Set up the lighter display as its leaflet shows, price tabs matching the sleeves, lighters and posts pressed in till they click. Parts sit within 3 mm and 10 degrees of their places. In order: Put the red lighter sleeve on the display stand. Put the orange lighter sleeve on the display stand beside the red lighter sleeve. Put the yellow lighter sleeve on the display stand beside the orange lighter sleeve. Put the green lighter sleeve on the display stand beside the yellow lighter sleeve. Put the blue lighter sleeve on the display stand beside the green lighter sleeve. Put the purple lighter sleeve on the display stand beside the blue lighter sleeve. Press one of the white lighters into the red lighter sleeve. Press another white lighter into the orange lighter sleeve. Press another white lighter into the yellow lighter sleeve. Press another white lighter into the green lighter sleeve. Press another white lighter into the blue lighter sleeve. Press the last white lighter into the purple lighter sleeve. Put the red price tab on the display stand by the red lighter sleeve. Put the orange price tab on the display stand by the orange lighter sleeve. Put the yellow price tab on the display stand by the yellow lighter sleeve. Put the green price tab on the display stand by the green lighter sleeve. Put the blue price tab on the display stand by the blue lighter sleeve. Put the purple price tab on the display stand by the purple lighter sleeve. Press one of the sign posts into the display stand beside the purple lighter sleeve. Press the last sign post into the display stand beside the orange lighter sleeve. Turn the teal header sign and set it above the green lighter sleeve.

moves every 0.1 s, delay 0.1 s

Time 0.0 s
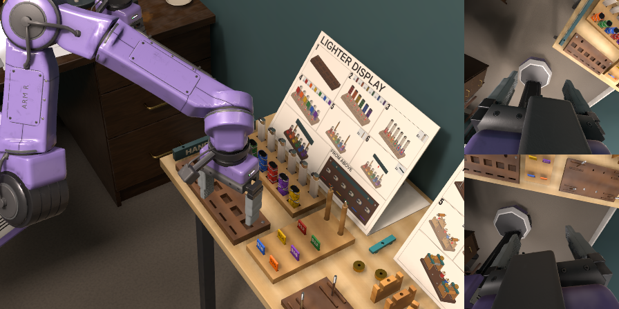C544 R499735461500600500578500438094e424648481 L439728570500600500578500438094e359657552

hold
B505500504
B519500513
B534501524
B541501530
R503502508 L503504508 B538501527
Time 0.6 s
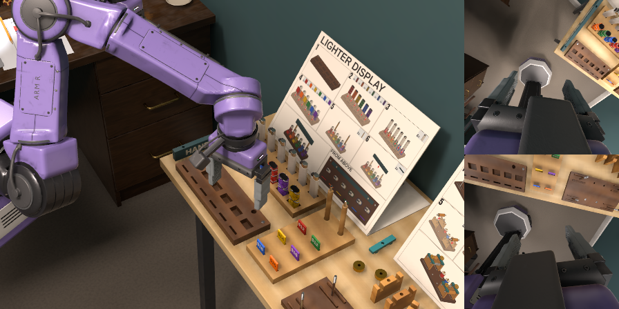C544 R504735474500600501581500442094e428648489 L440727579500600501581500441094e360657557

B526500518
R497498495
L495495490
hold
hold
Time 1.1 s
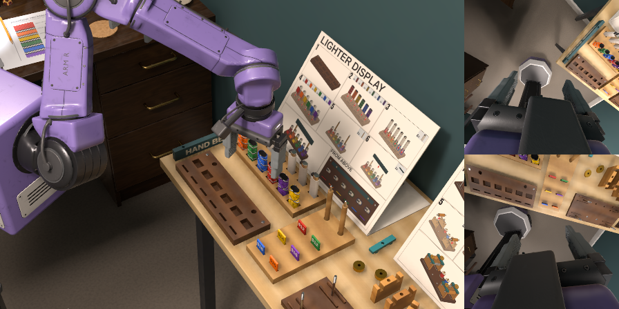C544 R510735488500600500584500445094e433648502 L441728591500600500584500445094e362657566

hold
hold
L501501502
hold
hold
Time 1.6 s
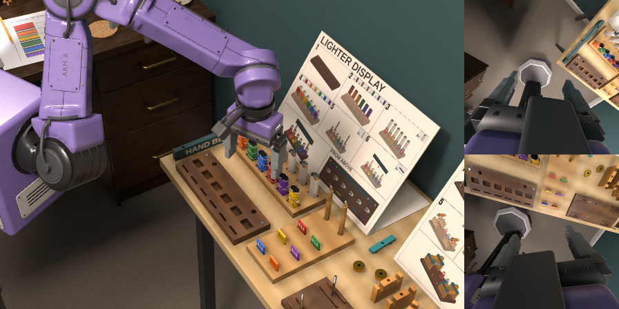C544 R510735489500600500584500445094e433648502 L441729592500600500583500445094e362657566

hold
hold
R503506511500496500460 L491499503500499500500
R505512520500491500460 L480497502500497500500
R509521535500483500464 L471497502500496500500
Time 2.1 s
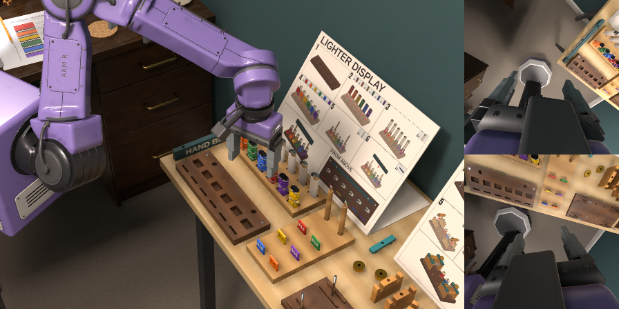C544 R510736490500600500585500447061e433648502 L440728591500600500584500445094e362657566

R512529548500477500500 L470501503500496500500
R515535559500473500500e523514517 L478502503
R516538563500471500500e525517520
R516539565501470500500e526520521 L496501501
R516539564501470500490e528523521
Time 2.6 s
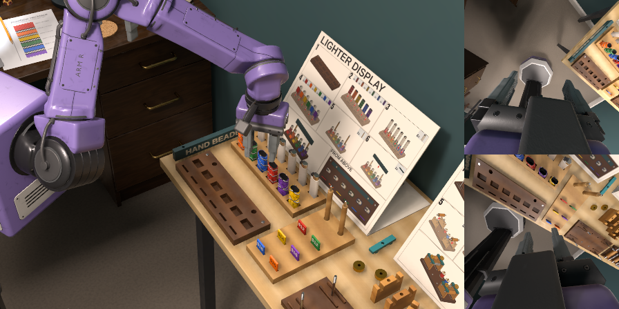C544 R515746507500600499596500472041e441652507 L431728592501600500586500449094e354652565

R516539564501470500500
R516540563501470500500
R515545560501470499500
R514551554501470499500
R511559544501470499500e529541521
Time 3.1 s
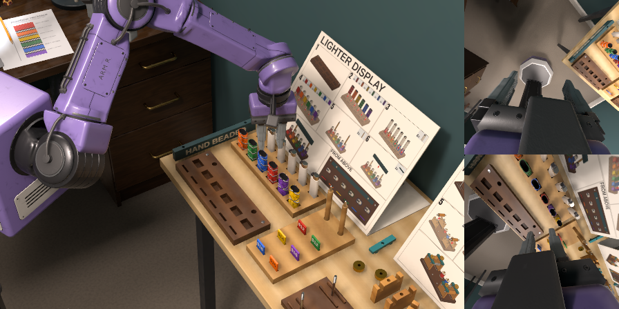C544 R521762531499600499599501512031e452662515 L431728592500600500586500449094e354652565

R509565533501471500500
R505567521501475500500
R503564511501481499500
R501553504501488499500
R500540500
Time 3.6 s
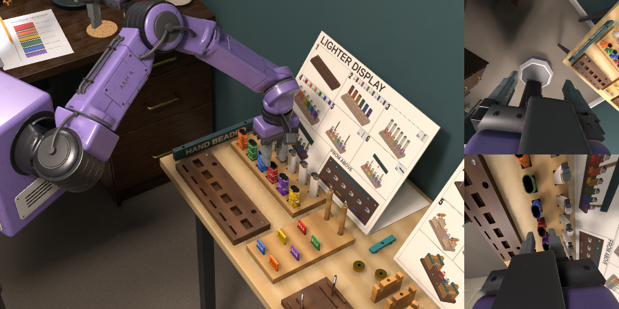C544 R524788544499600499588501548031e464678521 L431728592500600500586500449094e354652565

R500524499
hold
hold
hold
hold
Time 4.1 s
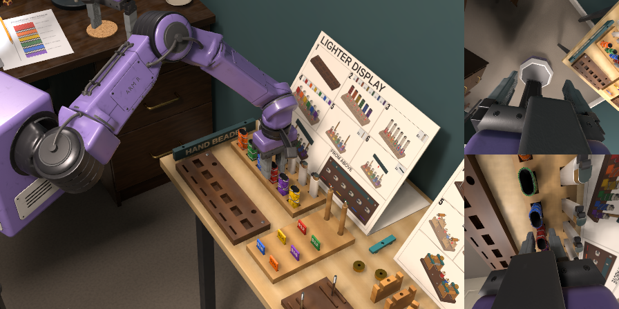C544 R525796544500600500586500551031e467684522 L431728592500600500586500449094e354652565

R500500500500500500470
hold
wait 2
R500496500
R500488500e494494501
R500475500
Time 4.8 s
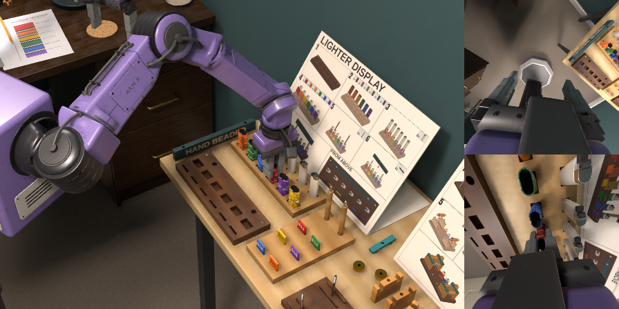C544 R525796544500600500586500551018e467684522 L431728592500600500586500449094e354652565

R499461500
R493450502
R483444505
R468454509e463467498
R453473513
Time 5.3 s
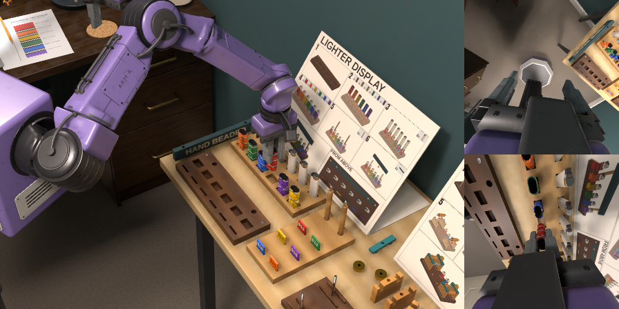C544 R523782545500600500586500551018e462675521 L431728592500600500586500449094e354652565

R441496516e460482505
R436513517e470486502
R435522518e481489498
R435526517e489491496
R438527517500500500500e491496499
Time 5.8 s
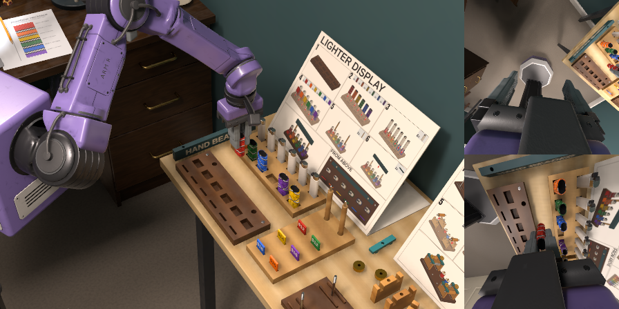C544 R502779551500600500586500551018e448667521 L431728592500600500586500449094e354652566

R443528516e493501503
R454526514e495505506
R467524510
R480518506
R490511502
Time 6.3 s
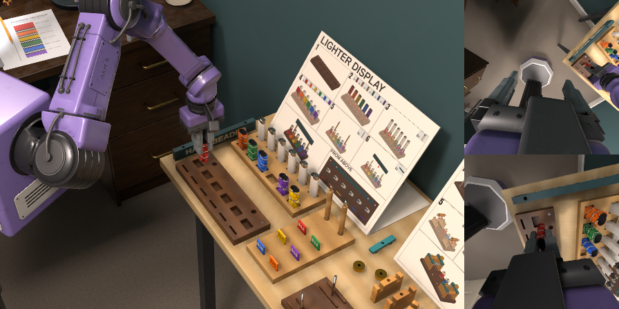C544 R483788556501600500586500551018e445667522 L431728592500600500586500449094e354652565

hold
hold
hold
hold
R500500500
R500501500
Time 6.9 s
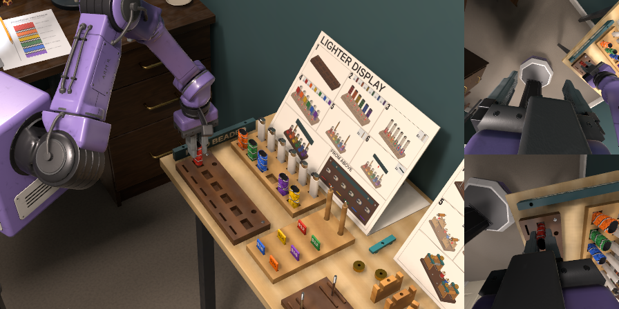C544 R479792557500600500586500551018e445668524 L431728592500600500586500449094e354652565

R500502499
R500504499
R500506500
R500507500
R500508500
R500508500
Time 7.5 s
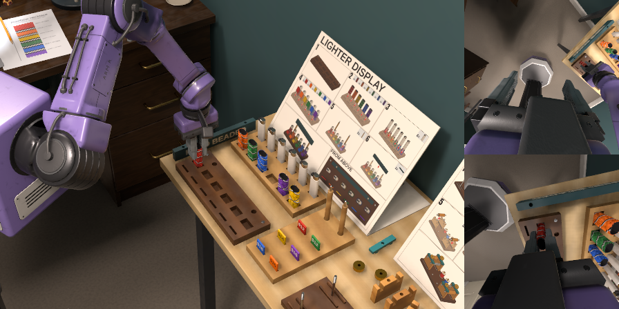C544 R479794557500600500586500551018e446669524 L431728592500600500586500449094e354652565

R500508500
hold
R500503500
hold
hold
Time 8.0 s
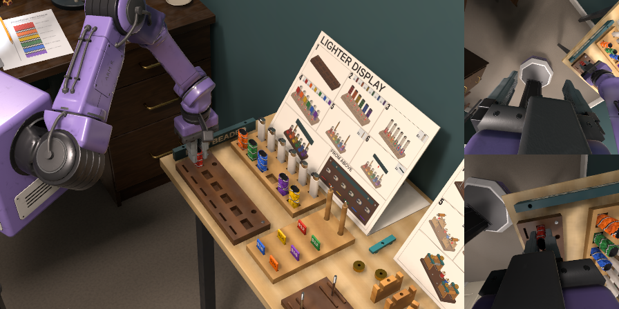C544 R479796557500600500586500551018e447671525 L431728592500600500586500449094e354652565

R500500500500500500512
hold
hold
R500494500
R500484500
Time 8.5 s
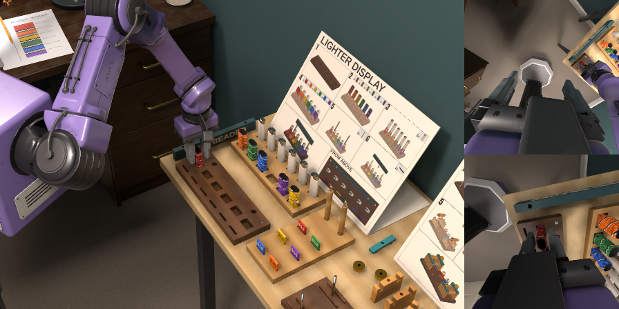C544 R479796557500600500586500551030e447671525 L431728592500600500586500449094e354652565

R501469500e495479485
R503455502e493472478
R515457509
R531469519
R547485528
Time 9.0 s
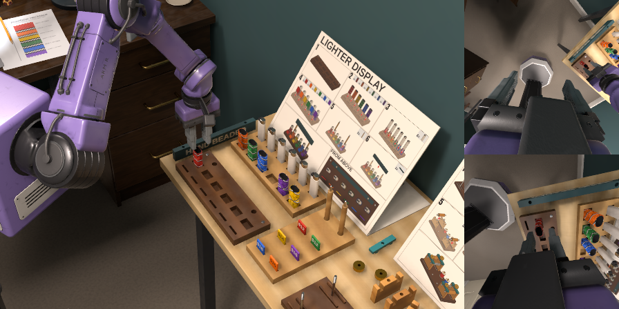C544 R481784559501600500586499551030e445664520 L431728592500600500586500449094e354652565

R556497533
R558506534
R556512532
R543523524
R527534515
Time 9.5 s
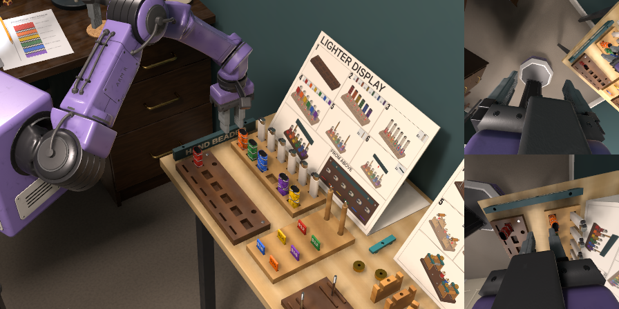C544 R502783571500600499586501551030e456674523 L431728592500600500586500449094e354652565

R513538508
R505534503e506525509
R501523501
hold
hold
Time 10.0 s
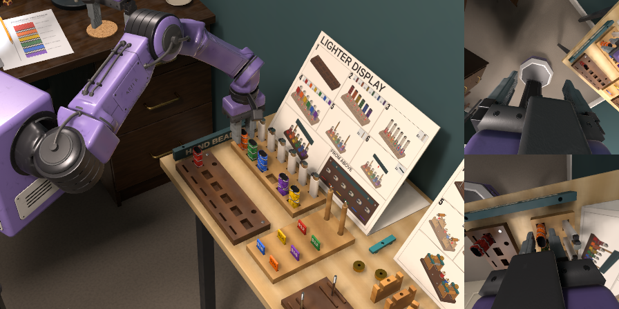C544 R507795574500600499586500551030e463686527 L431728592500600500586500449094e354652565

hold
hold
R500500500500500500470
hold
hold
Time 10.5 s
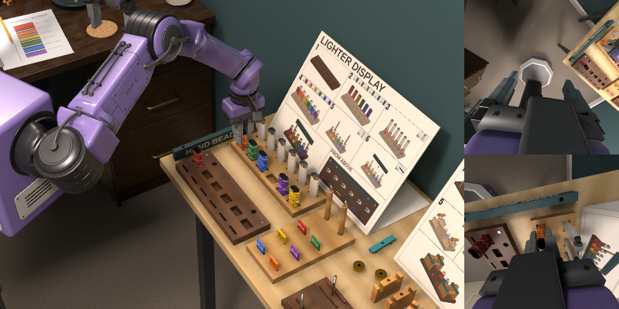C544 R507796574500600500586500551018e463687527 L431728592500600500586500449094e354652565

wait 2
R500494500
R500485500
R499469500
R497454498
R488455486
R475467470
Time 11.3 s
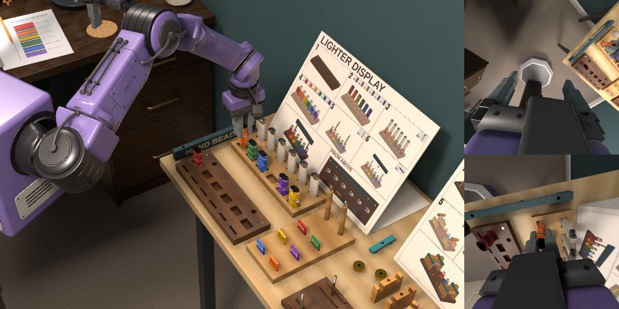C544 R507789574501600500586500551017e461682525 L431728592500600500586500449094e354652565

R463488455e476457482
R457505447e477464484
R456517446e481474487
R458523449e488482489
R467525459e494491494
